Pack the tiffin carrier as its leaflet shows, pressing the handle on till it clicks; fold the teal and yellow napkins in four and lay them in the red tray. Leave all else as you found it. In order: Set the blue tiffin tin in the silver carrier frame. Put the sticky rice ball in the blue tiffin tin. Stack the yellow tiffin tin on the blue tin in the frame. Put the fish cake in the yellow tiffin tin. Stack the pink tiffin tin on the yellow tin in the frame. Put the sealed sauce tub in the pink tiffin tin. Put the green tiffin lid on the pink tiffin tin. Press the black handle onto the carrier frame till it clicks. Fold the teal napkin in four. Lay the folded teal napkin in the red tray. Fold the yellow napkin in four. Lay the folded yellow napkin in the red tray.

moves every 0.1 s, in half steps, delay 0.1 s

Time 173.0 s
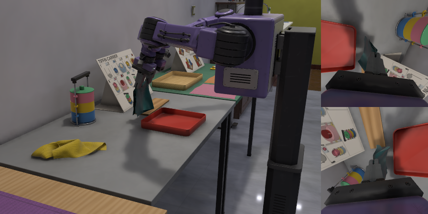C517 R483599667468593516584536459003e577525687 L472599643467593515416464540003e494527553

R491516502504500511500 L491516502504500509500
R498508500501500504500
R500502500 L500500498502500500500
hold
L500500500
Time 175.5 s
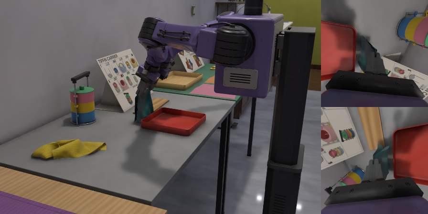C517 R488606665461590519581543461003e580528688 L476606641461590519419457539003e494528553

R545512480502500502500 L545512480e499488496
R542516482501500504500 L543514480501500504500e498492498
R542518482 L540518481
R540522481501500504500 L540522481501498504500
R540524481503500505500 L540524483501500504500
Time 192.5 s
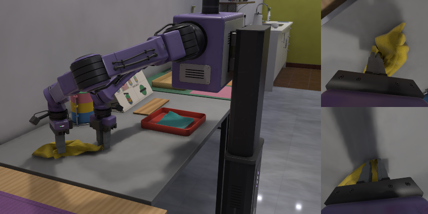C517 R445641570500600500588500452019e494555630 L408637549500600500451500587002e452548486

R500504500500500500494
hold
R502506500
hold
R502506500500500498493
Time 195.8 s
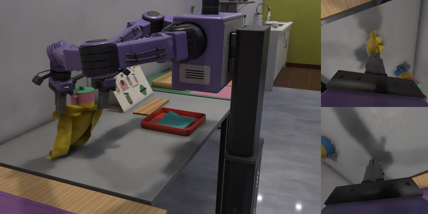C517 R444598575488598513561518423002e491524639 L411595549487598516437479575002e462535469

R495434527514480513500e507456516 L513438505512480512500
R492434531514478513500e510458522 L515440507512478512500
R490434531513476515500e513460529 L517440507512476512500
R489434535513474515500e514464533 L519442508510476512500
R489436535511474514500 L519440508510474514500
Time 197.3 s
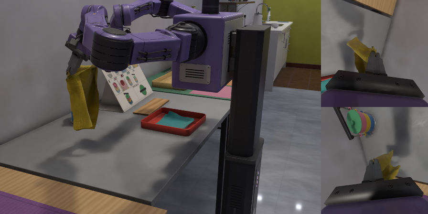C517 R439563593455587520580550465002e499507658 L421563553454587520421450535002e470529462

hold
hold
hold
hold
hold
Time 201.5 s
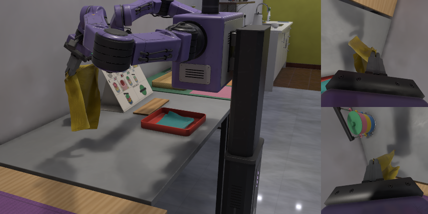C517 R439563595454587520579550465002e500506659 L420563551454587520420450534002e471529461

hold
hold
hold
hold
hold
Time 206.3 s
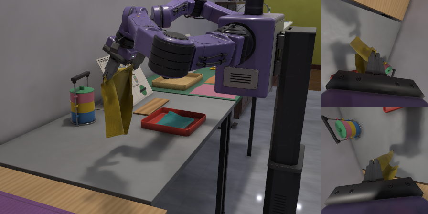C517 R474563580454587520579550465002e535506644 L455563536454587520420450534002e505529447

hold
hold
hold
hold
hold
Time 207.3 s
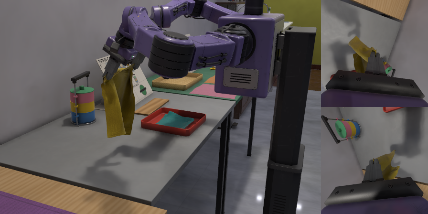C517 R474563580454587520579550465002e535506644 L455563536454587520420450534002e505529447

hold
hold
hold
hold
hold
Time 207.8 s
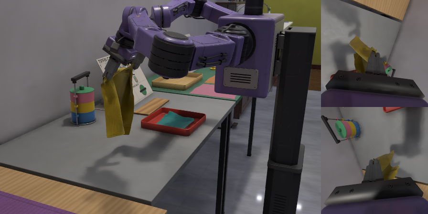C517 R474563580454587520579550465002e535506644 L455563536454587520420450534002e505529447

hold
R512502500499500496500 L512502500499500496500
R525506499498500491500 L527506499496500491500
R543510498495500485500 L545512498492500486500
R558514497492500480500 L558516497489500482500
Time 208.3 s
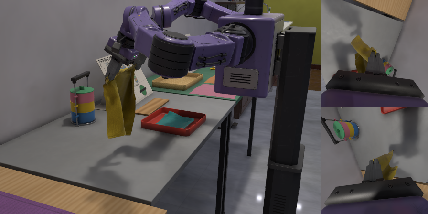C517 R476564580457588519581547465002e535506645 L458564536457588519419453535002e505529447

R565516498488500475500e510506524 L565518498490500478500
R568518497488500475500e508510524 L567518499488500475500
R565520498488500475500e508512524 L565518498488500475500
R564520498490500476500e508508522 L565520498488500475500
R564522498490500476500e508510522 L565522498488500475500
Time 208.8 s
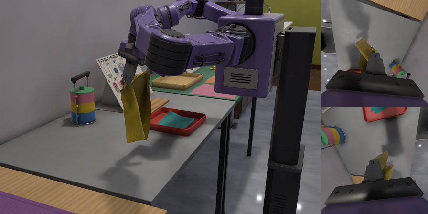C517 R493568579475596511588527461002e537507651 L474568536475596511412473539002e503528448

R564524498490500476500e506516522 L563526500489500473500
R559532501488500475500 L558532503488500475500
R551538508488500475500 L551538508490500476500
R532546512492500478500 L534546513492500480500
R513550517493500484500 L513550517493500484500
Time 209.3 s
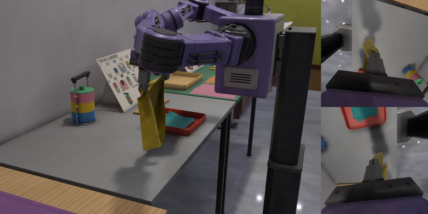C517 R504575580492600503591509460002e539511655 L486575537491600503409491540002e499528451

R492552521496500489500 L492550521496500489500
R477550524497500493500e499546516 L477548522497500493500
R467546524 L467546524
R463544523498500498500 L463544523500500498500
R459540523 L459540523500500498500e479520524
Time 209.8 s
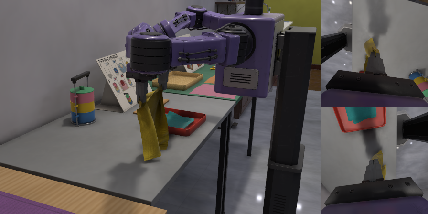C517 R501586584499600501592501460002e538520659 L482586542499600500408499540002e493530458

R457538522 L459538523
R457536522 L457538522
R455536522500500500500 L457536522
R455538522 L455536522
R455536522e493534495 L455534522
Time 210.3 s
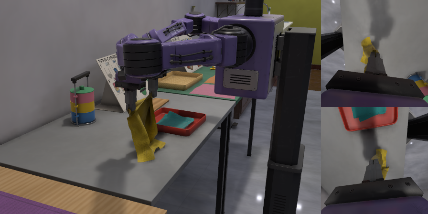C517 R491595589500600500592500460002e537527659 L473595547500600500408500540002e488534464

R455536522 L453536522e484522530
R455536522 L453536522
R455538522 L453538522
R453534522500500502500 L453534522
R453534522 L455536522502500502500
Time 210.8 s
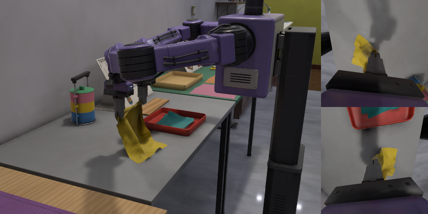C517 R481603594500600500592500460002e536534656 L462603552500600500408500540002e485538471

R455536522501500504500 L455534522
R455536522 L455534522501500504500
R455536522501500504500e493528482 L455536522501500504500
R453536522501500504500e494530480 L453538522
R453536522501500504500e490528476 L453538522503500505500
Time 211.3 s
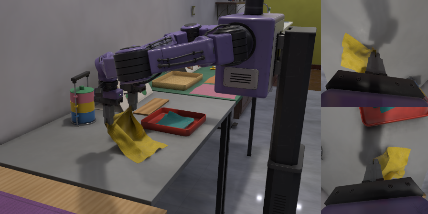C517 R469613600498600501592502460002e534541651 L450613557498600501408498540002e481542480

R453538522503500507500e489524473 L453536522503500505500
R453538522503500507500e493526474 L455536520503500507500
R453536520503500507500 L455536520503500507500
R453536520503500507500 L453538522502500509500e498526532
R453536522502500509500 L453536522504500509500
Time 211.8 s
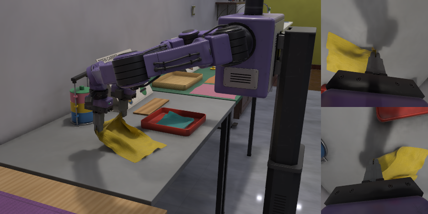C517 R458621605494600503591506460002e531546644 L439621562494600503409493540002e479547488

R453538522504500509500 L453538522504500509500
R453538522504500509500 L453538520504500509500
R453538520504500509500 L453538522504500509500
R453538520502500509500 L453538520504500509500
R453536520502500509500 L455536520502500509500e503526539
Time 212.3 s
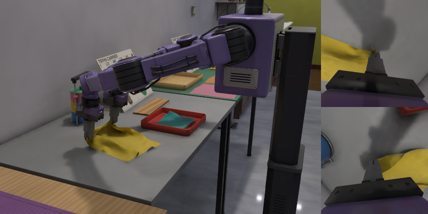C517 R448629609489599505591512460002e530550636 L429629566488599505409487540002e479551494

R460530517502500509500 L464530518503500507500
R469522512503500507500 L473522513
R482512507503500505500 L484512507501500504500
hold
hold
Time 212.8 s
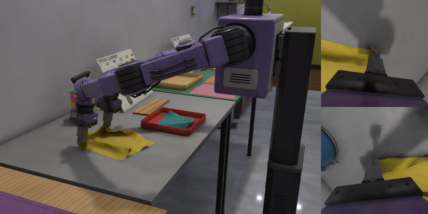C517 R441635612485599507590517461002e528554622 L423635569484599507410483540002e479555502

hold
hold
R500500500500500500522 L500500500500500500522
hold
hold
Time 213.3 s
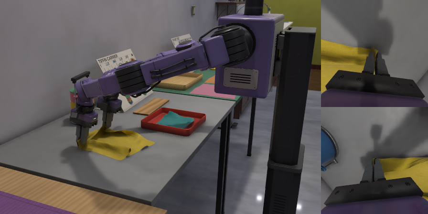C517 R441635612484598507590517461022e528554621 L423635569484598507410482540023e479555502

hold
R500498500500500500509 L500498500500500500509
R500490502 L498490500502500498500
R501478504498502500508 L496480499502498498507
R505464505496502497500 L499464496501498496500
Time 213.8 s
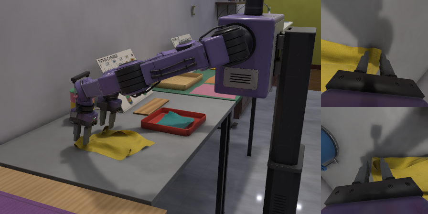C517 R441634612484598507590517461041e528554622 L422634569484598507410483539040e479555501

R509452504497500495504 L502452490497500493505
R512446502496500491500 L507444485496500491500
R516444499496500489500e504480531 L510444481496500491500
R523448496494500489500 L514448478494500489500
R528450491494498489504 L519452473494500487504e501484476
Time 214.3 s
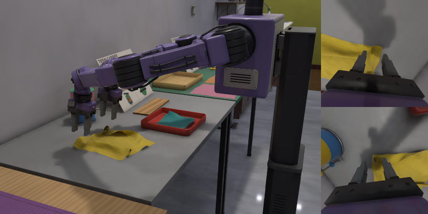C517 R444622612490599504591510460045e528549633 L424622566490599505409489539045e478548498

R534454492494500489500 L524454470494500487500
R539460489494500487500 L528460469494500487500
R534466490496500489500 L526466472494500489500
R526476491498500491500 L520476479496500491500
R515486495 L510486488
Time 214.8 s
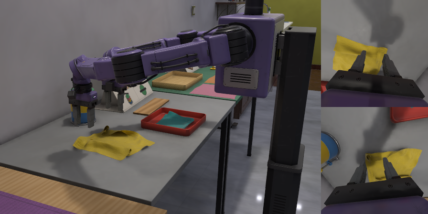C517 R451613610498600500592502460049e529544640 L429613559499600501408499540049e478544492

R506496499499500496500
R502500500
hold
hold
R514504489500504500500 L515504497500504500500
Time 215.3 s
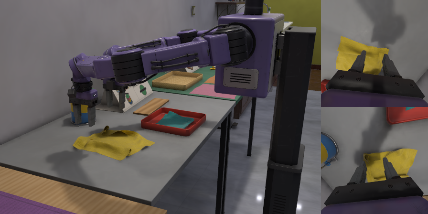C517 R452613610500600500592500460049e529544640 L430613559500600500408500540049e478544491

R531510475500508500500 L532510490500508500497
R555516458500512500500e517504538 L556520482500514500500
R569520446500516500496e517506538 L572526477500518500500
R581526438500518500500e516508534 L580530475500520500500
R581526438500520500500e512504525 L580528475500522500497
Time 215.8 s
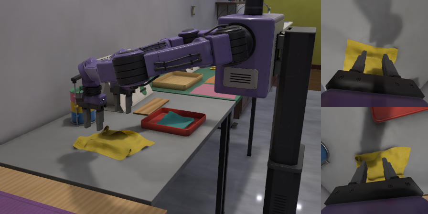C517 R462616602500600500588501452045e532544646 L440617556500600501412500548046e480544485

R581528438500520500500e512504521 L574532476498520500500
R579528440498520498497e508506512 L567538478498518498500
R571536447498516498500e504512503 L554542482498514498500
R559542456498512498500e501514496 L543546486500510498500
R543550468500508500500e502522492 L529548489
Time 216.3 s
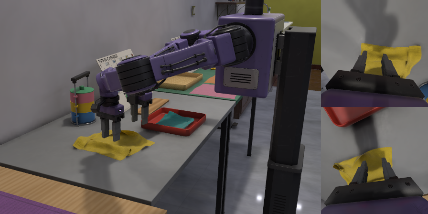C517 R480623589499600500580500440042e534546650 L455625551500600500420500560043e484547476

R528552479e503526493 L518548493500502500500
R521556488500502500500e504532491 L511546496
R513554494e504530491 L509544498
R511544498 L507538497
R509532498 L505528497
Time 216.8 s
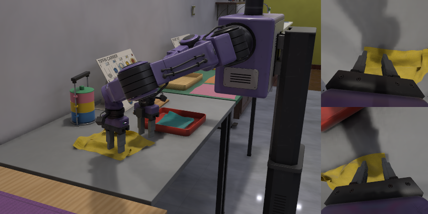C517 R486635585500600500578500438042e534552648 L459635549500600500421500561043e485551475

R505518497 L502516498
hold
hold
hold
R500504500 L500504500
R500508500 L500508500
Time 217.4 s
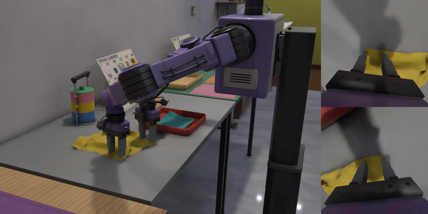C517 R487638585500600500578500438042e535554647 L460638549500600500421500561043e485552476

R500512500 L500510500
R500510500 L500510500
hold
hold
hold
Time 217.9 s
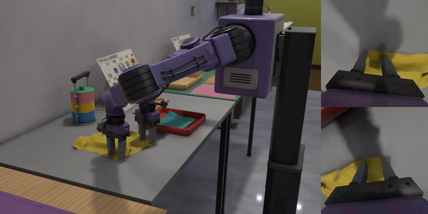C517 R487640585500600500578500438042e535555647 L460640549500600500421500561043e485553476

L502500500500500500497
hold
R500502502 L500502500
R500504500 L500504500
R500506500 L500506500
R500506500 L500506500
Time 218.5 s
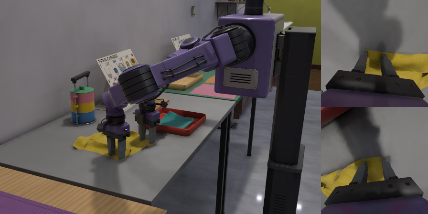C517 R487641585500600500578500438042e535555647 L460641549500600500421500561040e485553476

R500506500 L500506500500500500503
R500508500
hold
R500506500500500500493 L500504500500500500492
hold
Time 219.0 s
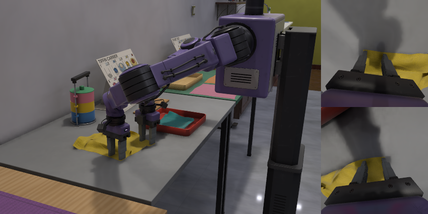C517 R487641585499600500578500438042e535555646 L460641549500600500421500561043e485553476

R500506502500500500490 L500506500
R500506502
R500504502500500500510
hold
L498504500500500500503
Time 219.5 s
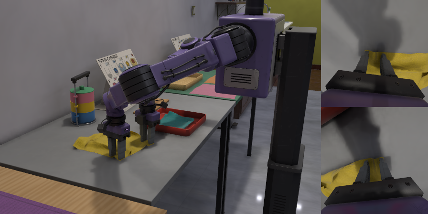C517 R487641584499600500578500438037e535555646 L460641549500600500421500561035e485553476

R500506502
L498506500500500500497
hold
hold
L500504500
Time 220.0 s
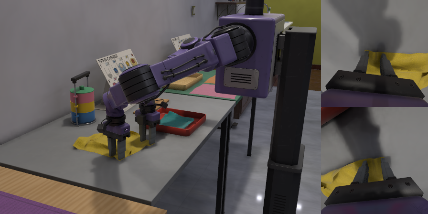C517 R487641584499600500578500438037e535555646 L460641549500600500421500561035e485553476

hold
L500506500
L500506500500500500503
hold
hold
L500506500500500500497
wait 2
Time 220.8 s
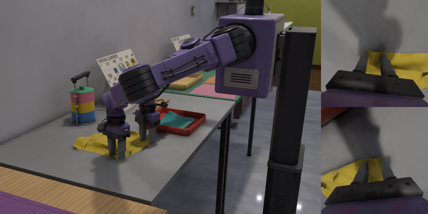C517 R487641584499600500578500438037e535555646 L460641549500600500421500561035e485553476

hold
L498504500
hold
R500504502 L498506500500500500503
hold
R500506502
L500506500500498500497
hold
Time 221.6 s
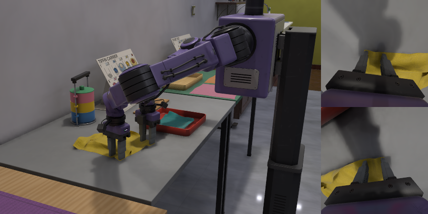C517 R487641585499600500578500438037e535555646 L460641549500600500421500561038e485553476

hold
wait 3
L500504500500500500503
hold
L498506500
L498506500500500500497
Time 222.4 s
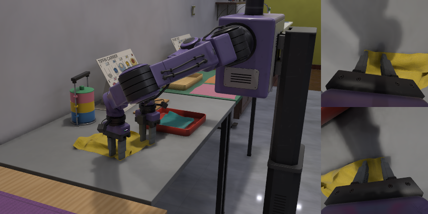C517 R487641585499600500578500438037e535555646 L460641549500600500421500561038e485553476

hold
hold
hold
hold
hold
L500506500500500500503
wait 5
